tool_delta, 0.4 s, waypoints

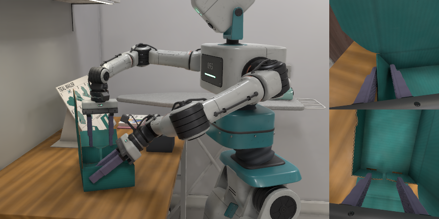R -245 438 1408, -1 100 0, -97 -1 -26, 63. L -230 472 1163, -78 59 -19, -27 -5 96, 32. Base. Camera 519, 0 21 98, 100 0 0

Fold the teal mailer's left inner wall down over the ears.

R497503515501500500501 L489492510503502505486 B500500500
